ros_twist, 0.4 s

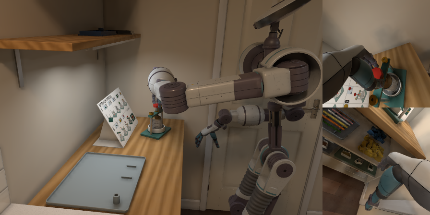R 232 -385 752, -10 -6 -99, 99 -14 -9, 119, tips 21 -14 152, 30 130 154, 6 130 155. L 594 -309 1067, 1 0 -100, -30 95 -1, 45, tips 28 -25 154, 30 -89 155, 6 -92 155. Base. Camera 455 1233 1555, 7 -95 -31, -100 -8 3

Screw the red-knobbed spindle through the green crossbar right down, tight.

right_twist: {linear: {x: 0.000, y: 0.000, z: 0.000}, angular: {x: 0.00, y: 0.00, z: 0.00}}
right_gripper: {position: 0.119}
right_thumb: {thumb_x: 0.000, thumb_y: 0.000, thumb_z: 0.000}
right_index: {index_x: 0.000, index_y: 0.000, index_z: 0.000}
right_middle: {middle_x: 0.000, middle_y: 0.000, middle_z: 0.000}
left_twist: {linear: {x: -0.024, y: 0.011, z: 0.099}, angular: {x: 0.00, y: 0.00, z: 0.10}}
left_gripper: {position: 0.073}
left_thumb: {thumb_x: -0.012, thumb_y: 0.034, thumb_z: 0.000}
left_index: {index_x: -0.001, index_y: -0.041, index_z: 0.000}
left_middle: {middle_x: 0.000, middle_y: -0.035, middle_z: 0.000}
cmd_vel: {linear: {x: 0.000, y: 0.000}, angular: {z: 0.000}}
